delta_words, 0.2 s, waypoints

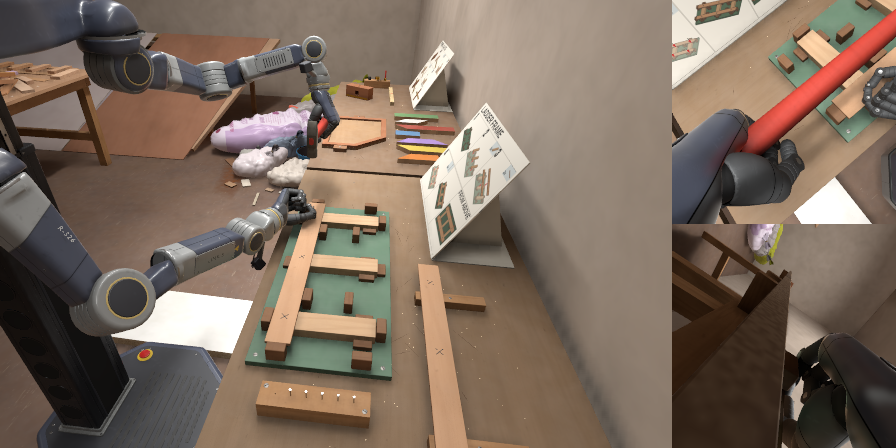R -36 524 869, 92 10 37, -37 0 93, 0, tips 16 41 106, 20 52 108, 7 45 64, -10 43 57, -22 42 52. L -55 409 1052, -47 88 -12, -85 -41 32, 0, tips 35 -65 102, 21 -42 64, 5 -40 64, -10 -36 60, -22 -34 57. Base. Camera 573, 2 55 84, 100 -3 0

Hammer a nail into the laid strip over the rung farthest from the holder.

R down 3 tipaway 0t501506497i501495497m500500499r500500500l500500499 L up 1 tipnear 1t500499500i500495493m499493495r499493494l499493491 B500500500
